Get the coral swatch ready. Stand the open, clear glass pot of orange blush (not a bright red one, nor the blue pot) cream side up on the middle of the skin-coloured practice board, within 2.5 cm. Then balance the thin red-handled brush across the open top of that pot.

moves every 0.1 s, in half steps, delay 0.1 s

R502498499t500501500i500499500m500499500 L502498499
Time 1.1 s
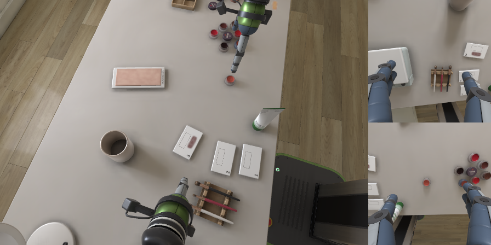C569 R541629359495600501518500598126t500425646i512574647m488574647e619555331 L494630247494600507542497591126t500575645i512426647m488426647e573553213

R505506496502500503500t500509500i500491500m500491500 L503498488501498502500
R510516493503500508500t500512500i500488500m500488500 L506498471501496504500
R515526489505498514500t500511499i500489499m500489499 L508498457499488508500
R516528488508498521500t500510499i500490499m500490499 L508496447498482514500
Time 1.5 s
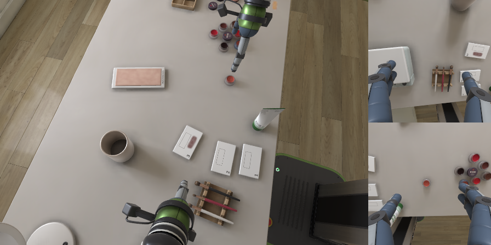C569 R541631359492600502517499598111t500435646i512563647m488563647e620555330 L495630244493599507541497591126t500575645i512426647m488426647e574554212

R519532489511498529500t500511500i500489500m500489500 L510496443498474521500
R519534489515498534500t500512500i500488500m500488500 L511496440499470526500
R519536489516498538500t500512500i500488500m500488500 L512496439498466528500
R519536489516498538500t500512500i500488500m500488500 L511496440498464528500
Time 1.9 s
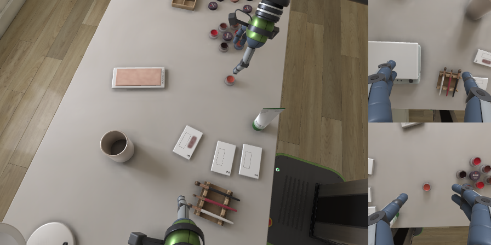C569 R544637357476597508516495599084t500449645i512550647m488550647e629559325 L496629234480598504527502596126t500575645i512426647m488426647e585558208

R518538487517498540500t500512500i500488500m500488500 L509498441498464528500
R518538487517498540500t500501500i500499500m500499500 L508498440498464528500
R518538487517498540500t500509499i500493499m500493499 L511498440497464530500
R519536489517498540500t500504500i500496500m500496500 L510496439497464530500
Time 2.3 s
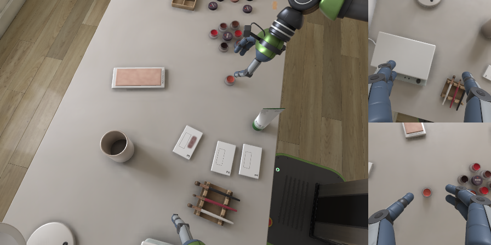C569 R546644355452586518517489598063t500460645i512539646m488539646e642563316 L497629222462592496502505600126t500575645i512426647m488426647e603563206

R519536489517496540500t500505500i500495500m500495500 L511496440497464530500
R517536490516496538500t500507499i500494500m500494500 L509496441497466527500
R515536489515498534500t500517496i500487498m500487498 L510498443498468524500
R513536491513498528500t500504500i500497500m500497500 L508498442498474521500
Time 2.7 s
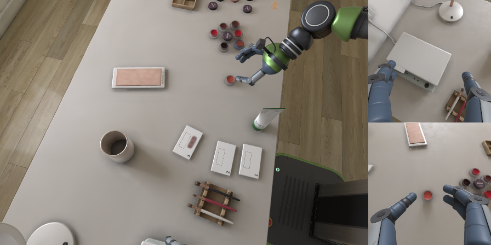C569 R548649353435573523518485597048t500468645i512533646m488533646e647563313 L498628213451586487483506598126t500575645i512426647m488426647e612563205

R508532494511500522500t500494502i500503501m500503501 L507498445497480517500
R503530498506500515500 L506498454498488511500
R502522499 L505498466
Rt500498500i500502500m500502500
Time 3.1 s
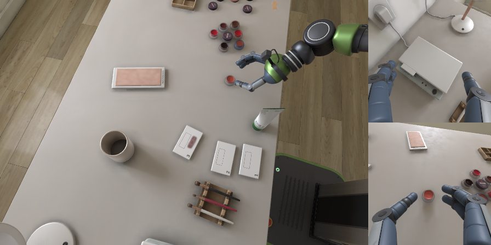C569 R549655353427563527520482596050t500466646i512533647m488533647e647563314 L499628204445581480472504596126t500575645i512426647m488426647e618563206

R502504499
hold
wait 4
R503498498
L503498500
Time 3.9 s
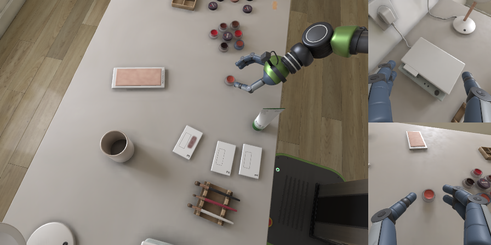C569 R549656353427563527520482596052t500465646i512534647m488534647e647563314 L499628203445581480472505596126t500575645i512426647m488426647e618563206

hold
hold
L502498499
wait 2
L502498499
hold
Re506510495 Le503510500
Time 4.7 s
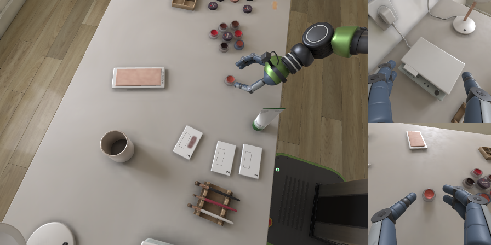C569 R549656352427563527520482596052t500465646i512534647m488534647e647563314 L499628203445581480472505596126t500575645i512426647m488426647e619563206

hold
R502498499e515522489 Le503522500
R500494500501500502500e515524489 L502496499e503524500
Re518530487 Le504530499
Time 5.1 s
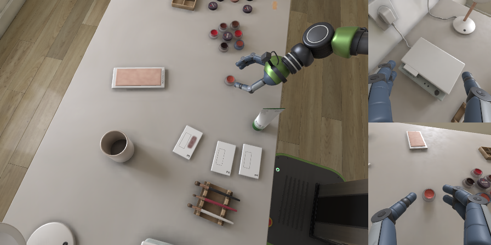C569 R549656352427563527520482596052t500465646i512534647m488534647e649566312 L499628203445581480472505596126t500575645i512426647m488426647e619566206

Re518532487 Le504530499
Re518534487 Le503534500
Re518536487 Le503536500
Re518540487 Le503540500
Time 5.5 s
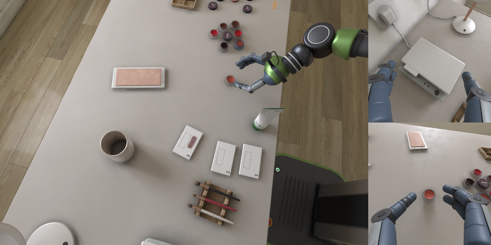C569 R549656352427562527520482596052t500465646i512534647m488534647e651570310 L499628203445581480472504596126t500575645i512426647m488426647e620570206

Re519542486 Le503542500
Re519546486 Le503546500
Re519548486 Le500548500
Re518550487 Le500550500
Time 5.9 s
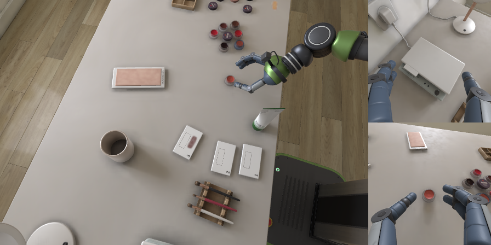C569 R549656352427562527520482596052t500465646i512534647m488534647e655579307 L499628203445581480472504596126t500575645i512426647m488426647e620579206

Re516550488 Le497552500
Re516550488 L500496500e497552500
Re515550489 Le494552499
Re513550491 Le494552499
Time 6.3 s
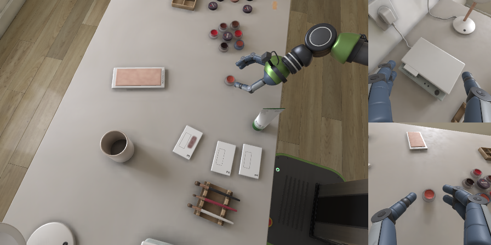C569 R549656352427562527520482596052t500465646i512534647m488534647e658586306 L499627203445581480472504596126t500575645i512426647m488426647e620586206

Re511550492 Le494552499
Re511550492 Le492552499
Re510550493 Le492552499
Re508550494 Le489552498
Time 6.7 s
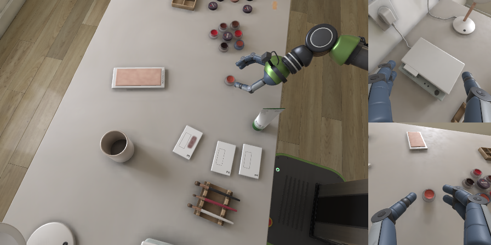C569 R549656352427562527520482596052t500465646i512534647m488534647e660597303 L499627203445581480472504596126t500575645i512426647m488426647e619597206

Re506550495 Le489552498
Re506550495 Le487552499
Re505550496 Le486552498
Re505550496 Le484552499
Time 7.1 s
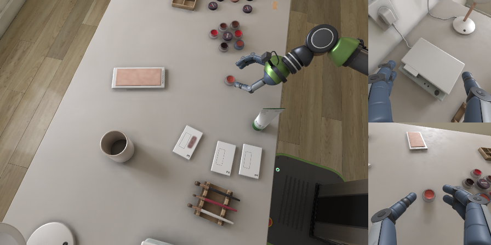C569 R549655352427562527520482596052t500465646i512534647m488534647e661603303 L499627203445581480472505596126t500575645i512426647m488426647e617604206

Re503552498 Le482552499
Re502552499 L503500500e480552497
Re500552500 Le479552498
Re500552500 Le479552498
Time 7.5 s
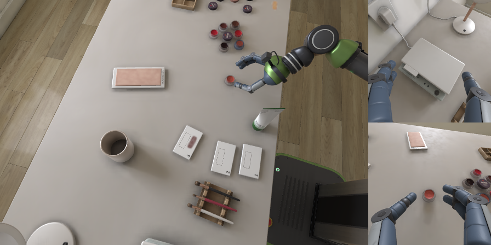C569 R549656352427562527520482596052t500465646i512534647m488534647e662612302 L499627203445581480472504596126t500575645i512426647m488426647e614613205

Re498552501 Le476552498
Re498552501 L502498499e473552497
Re497552502 Le473550497
R501500502e495546504 Le473544497
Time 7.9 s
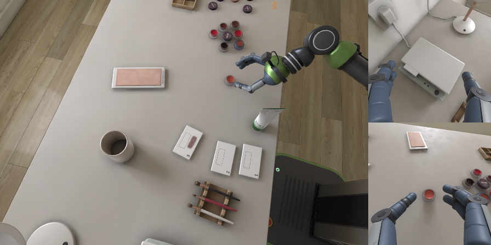C569 R549655352426562527520482596052t500465646i512534647m488534647e662621302 L499628203445581480472505596126t500575645i512426647m488426647e611622205

Re495540504 L502500499e476538498
Re495534504 Le480530497
R502500499e497528502 Le483526497
Re497524502 Le484522499
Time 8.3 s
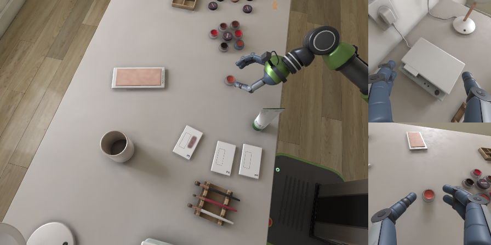C569 R549656353426562527520482596052t500465646i512534647m488534647e662628302 L499628203445581480472505596126t500575645i512426647m488426647e606628204

hold
Re497516502 Le490514500
hold
hold
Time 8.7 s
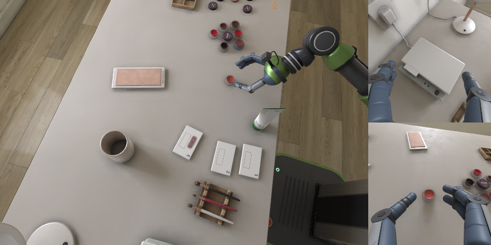C569 R549656352426562527520482596052t500465646i512534647m488534647e661632303 L499628203445581480472505596126t500575645i512426647m488426647e604632204

hold
hold
R491514504
R481530509
R475544510
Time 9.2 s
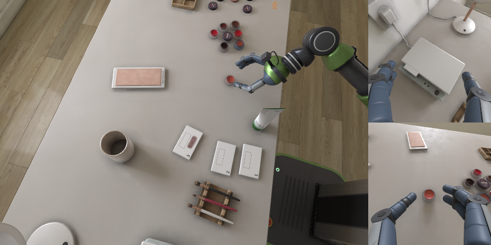C569 R549656353426562527520482596052t500465646i512534647m488534647e661632303 L499627203445581480472505596126t500575645i512426647m488426647e604632204

R475548510
R483540507
R491530504
R498518501
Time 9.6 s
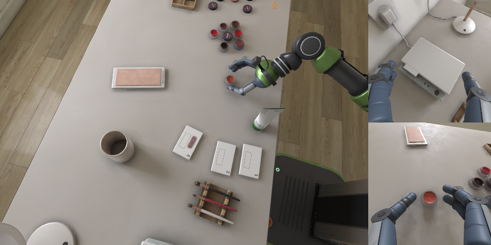C569 R544664354426562527520482596052t500465646i512534647m488534647e658633305 L499628203445581480472505596126t500575645i512426647m488426647e604632204

R500508500
hold
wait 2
Rt500504500i500496500m500496500
Rt500512500i500488500m500488500
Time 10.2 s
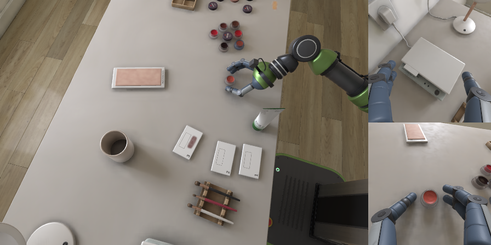C569 R544666354426562527520482596052t500465646i512534647m488534647e658633305 L499628203445581480472505596126t500575645i512426647m488426647e604632204

Rt500504499i500497499m500497499
Rt500507498i500494499m500494499
R502500499t500509497i500492498m500492498
Rt500503501i500496501m500496501
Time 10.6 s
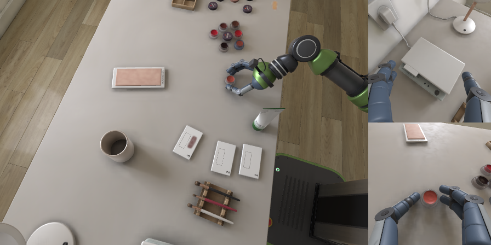C569 R544666355426562527520482596037t500473645i512527646m488527646e658633305 L499628203445581480472505596126t500575645i512426647m488426647e604632204

Rt500498501i500502500m500501500
Rt500501500i500501500m500497499
Rt500505498i500498499m500495498
Rt500507498i500495499m500494499
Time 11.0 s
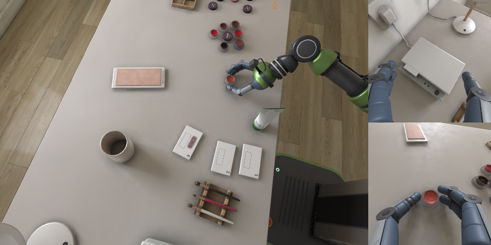C569 R544666354426562527520482596033t500475645i512524646m488526646e658633305 L499628203445581480472505596126t500575645i512426647m488426647e604632204

R501496502
R503482500t500506499i500497500m500492499
R500462500t500506499i500497500m500491498
R494440499m500490498
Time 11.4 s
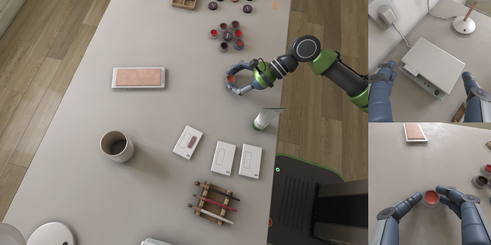C569 R544665354426562527520482596029t500477644i512520645m488526647e658633305 L499628203445581480472505596126t500575645i512426647m488426647e604632204

R483424500500502500500t500506499
R454422501500504500500t500506499i500498500m500491498
R422432502500508500500
R395454502500510500500m500492499
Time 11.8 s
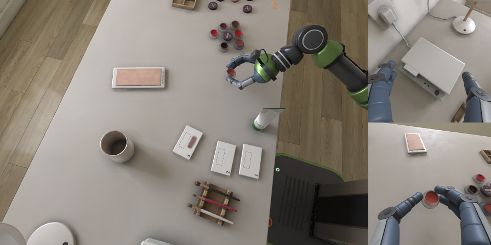C569 R539653355427562528521482596026t500478645i512517645m488525646e652633310 L499628203445581480472505596126t500575645i512426647m488426647e604632204

R380476501500512500500t500504499i500501500m500493499
R375490502500512500500t500502500i500502501m500494499
R374496500500512500500t500501500i500503501m500495499
R375496502498514501500t500501500i500503501
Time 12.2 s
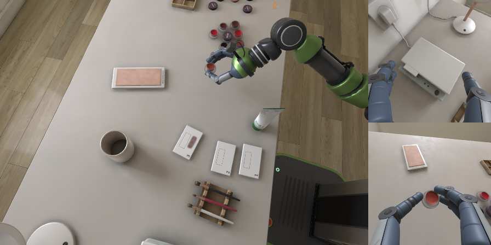C569 R522649355429563533527482594026t500478645i512517645m488525647e640632316 L499628203445581480472505596126t500575645i512426647m488426647e604632204

R375498502498514501500t500501500m500496499
R374498503501514502500i500502500
R374498503501512502500t500501500i500502500m500497499
R374498503501512502500
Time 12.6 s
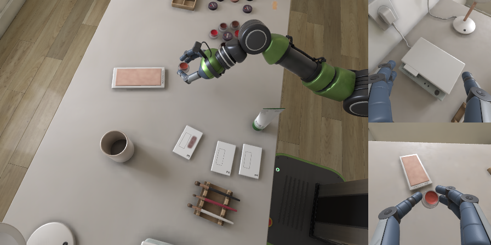C569 R500649356432563538535482592028t500477646i512520646m488525647e623628321 L499628203445581480472505596126t500575645i512426647m488426647e604632204

R375500502500514500500t500501499
R378502502500512500500
R387506501500510500500
R406514504t500504499i500499500m500496499
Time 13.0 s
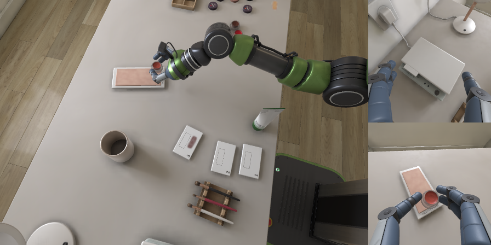C569 R475649356436563544543482589030t500476645i512521646m488524647e599615324 L499628203445581480472505596126t500575645i512426647m488426647e604632204

R430522502498504501500t500507498i500496499m500493498
R460528502t500507498
R482530503
Rt500504499i500499500m500494499
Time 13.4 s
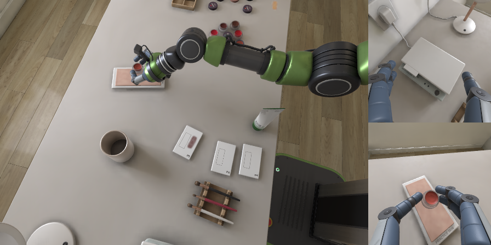C569 R463652357437563545545482588027t500478645i512519646m488524647e591608326 L499628203445581480472505596126t500575645i512426647m488426647e604632204

hold
R503502500t500503500i500501501m500495499
Rt500502500i500502500
Rt500501500i500502500m500495499
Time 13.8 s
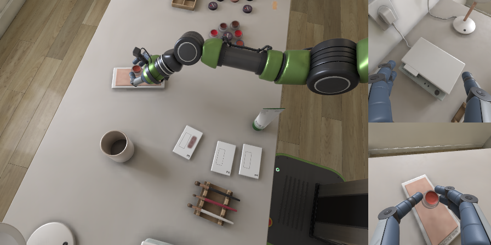C569 R463655357436563545545482588027t500478645i512518646m488525647e590607326 L499628203445581480472505596126t500575645i512426647m488426647e604632204

R503500500t500501500i500502500m500496499
R502512499m500497499
R500526497
R499534496t500501499i500501500
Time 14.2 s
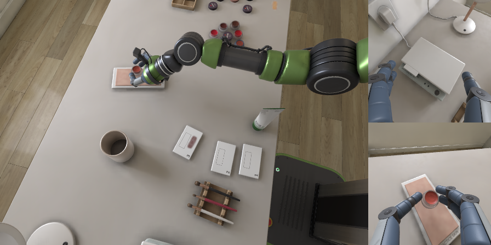C569 R463656357436563545545482588029t500477646i512520646m488524647e589607326 L499628203445581480472505596126t500575645i512426647m488426647e604632204

R500534497
R502526499t500502499
R502518499t500505499i500498500m500495499
Rt500507498i500496499m500493498
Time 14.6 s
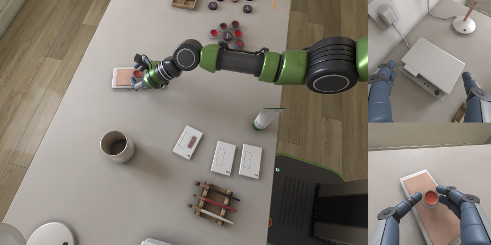C569 R462662357436563545545482588029t500476645i512521646m488524647e588606326 L499628203445581480472505596126t500575645i512426647m488426647e604632204

R504508499t500508498i500495499m500492499
Ri500497499
Rt500506499i500499500m500492499
Rt500504499i500501500m500493498
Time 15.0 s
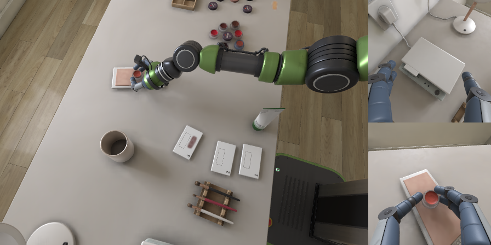C569 R462662357436562545545482588026t500478645i512517645m488525647e587605326 L499628203445581480472504596126t500575645i512426647m488426647e604632204

Rt500502500i500502501m500494499
Rm500496499
Rt500501500i500499500m500499500
R504506499500500500500t500500499i500500499m500501500
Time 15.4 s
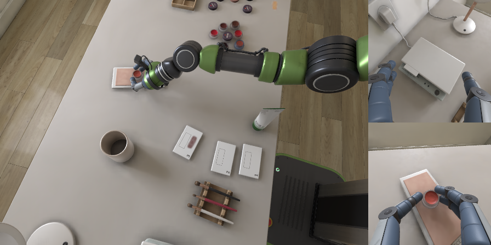C569 R462662357436562545545482588027t500478645i512518646m488525647e587605326 L499628203445581480472504596126t500575645i512426647m488426647e604632204

R504506499t500498499i500501499m500502500
Rt500497500i500504500m500503500
Rt500495500i500506500m500503500
Rt500494500i500510501m500505500
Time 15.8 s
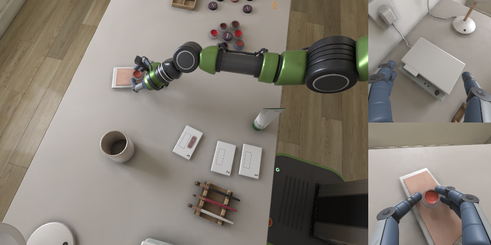C569 R462663357436562546545482588031t500475645i512519645m488529647e588605326 L499628203445581480472505596126t500575645i512426647m488426647e604632204

Rt500493501i500509502m500502500
Rt500494501i500506501m500499500
Rt500495501
R502496499t500495500m500499500
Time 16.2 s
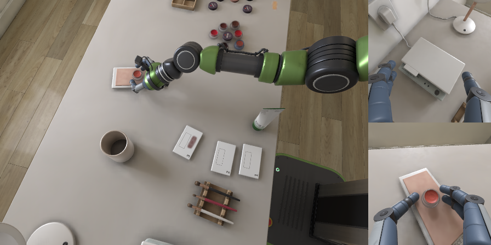C569 R462663357436562546545482588043t500470645i512529646m488531647e588605326 L499628203445581480472505596126t500575645i512426647m488426647e604632204

R502480499i500501500
R505460496
R511436487t500501500
R520428470500498500500
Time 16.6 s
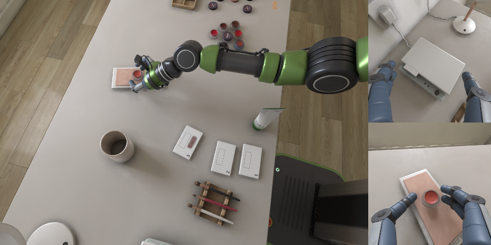C569 R462659356436562545545482588047t500466645i512530646m488530647e589607325 L499628203445581480472505596126t500575645i512426647m488426647e604632204

R538436440502496499500t500503500
R553454417500492497500
R565474398500490497500
R568488393500486497500
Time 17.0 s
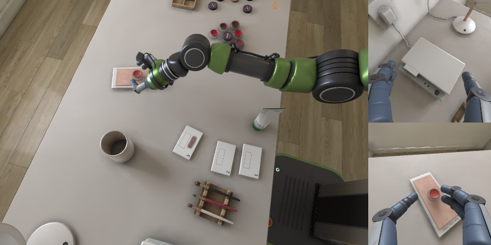C569 R467650348436563544543481589045t500468645i512530646m488530647e596613321 L499628203445581480472505596126t500575645i512426647m488426647e604632204

R570496389502484496500
R570498389502484496500
R570498389502484496500
R570500389502484496500
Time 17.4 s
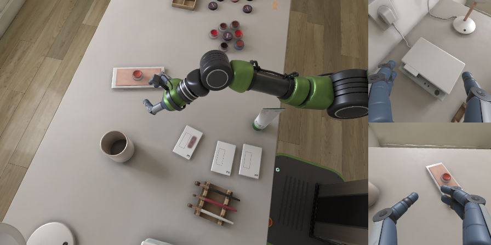C569 R479649329433564539534480592044t500469645i512530646m488530647e607622314 L499628203445581480472505596126t500575645i512426647m488426647e604632204

R569500390502482496500
R569500390502482496500
R569500390500482497500
R570500389500484497500
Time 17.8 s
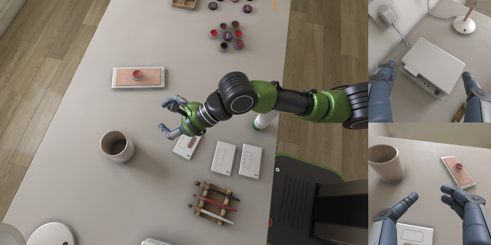C569 R492649307431565532523478595044t500469645i512530646m488530647e620627308 L499628203445581480472505596126t500575645i512426647m488426647e604632204

R570500389502484496500
R570498389502484496500
R569498390502482496500
R569500390500482497500
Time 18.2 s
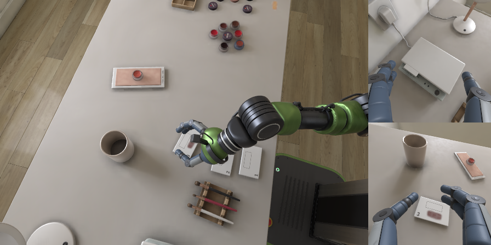C569 R504649288430566526514476596044t500469645i512530646m488530647e629630305 L499628203445581480472505596126t500575645i512426647m488426647e604632204

R569500390500484497500
R569500390500484497500
R568500393500488497500
R563502400500490497500
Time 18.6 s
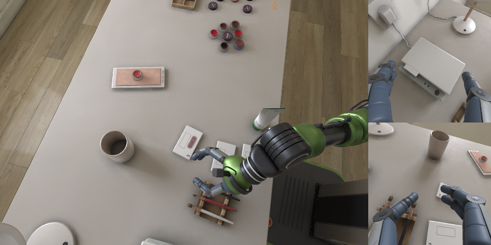C569 R515649269428567520504475597044t500469645i512530646m488530647e634631303 L499628203445581480472505596126t500575645i512426647m488426647e604632204

R554504411500494497500
R542508429
R526514454
R514518475500498500500
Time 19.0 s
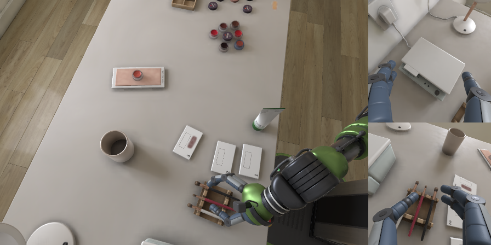C569 R523650255429568518500475597044t500469645i512530646m488530647e636631301 L499628203445581480472504596126t500575645i512426647m488426647e604632204

R506514491
hold
hold
R501500502
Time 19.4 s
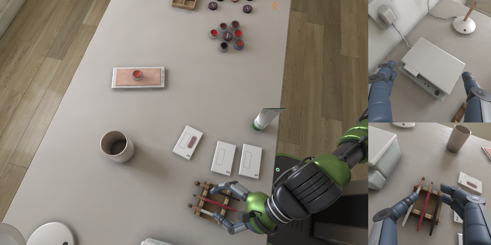C569 R525652252429568518500475597044t500469645i512530646m488530647e637631301 L499628203445581480472504596126t500575645i512426647m488426647e604632204

hold
R501500502t500505500i500495500m500494500
R500504503t500512500i500489500m500487500
R498508501t500512500i500489500
R497514502t500512500i500488500m500488500
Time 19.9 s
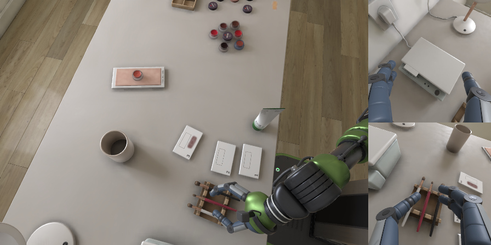C569 R524653252429568517500475597030t500476645i512523646m488523647e637631301 L499628203445581480472504596126t500575645i512426647m488426647e604632204

R497514502t500505500i500495500m500494500
R498514504498500501500t500504500i500495500m500495500
R500514503t500502499i500499499m500497499
R500516503t500506498i500496499m500495498
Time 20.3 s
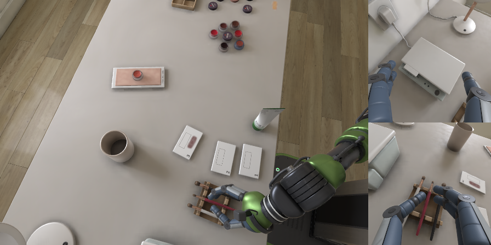C569 R524655252428568517500475597013t500484645i512515646m488514647e637631301 L499628203445581480472504596126t500575645i512426647m488426647e604632204

R500516503t500501500i500499500m500498499
R498516501t500503499i500498499m500497499
R500514500t500505498i500496499m500496499
R503516500t500499500i500500501m500501500
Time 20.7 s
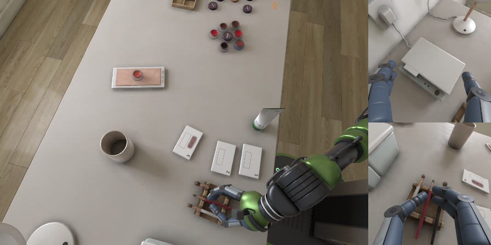C569 R523659252428568517500475597005t500489644i512512645m488510645e637631301 L499628203445581480472504596126t500575645i512426647m488426647e604632204

R503516500t500497502m500503501
R503516500
R501514502
R503514500
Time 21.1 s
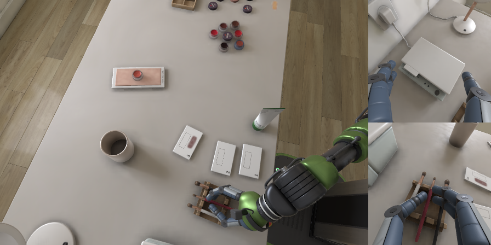C569 R523662252428568517500475597010t500486646i512513647m488512646e638632302 L499628203445581480472504596126t500575645i512426647m488426647e604632204

R501512502
R503508500
hold
hold
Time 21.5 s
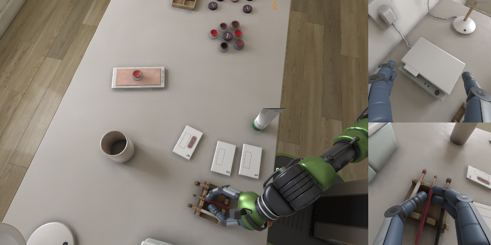C569 R523664252428568517500475597010t500486646i512513647m488512646e638632302 L499628203445581480472504596126t500575645i512426647m488426647e604632204

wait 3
R501498502
hold
hold
Rt500505500i500495500m500496500
hold
Rt500506500i500495500m500496500
Rt500506500i500494500m500495500
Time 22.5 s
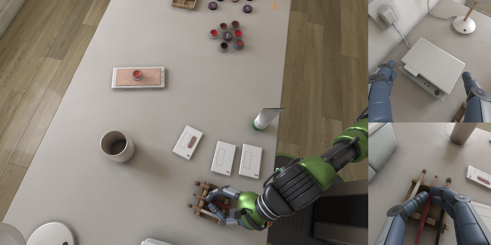C569 R523664253428568517500475597003t500490646i512509647m488510647e638632302 L499628203445581480472504596126t500575645i512426647m488426647e604632204

Rt500502499i500499499m500498499
Rt500504497i500497498m500495498
Rt500507495i500496497m500493496
hold
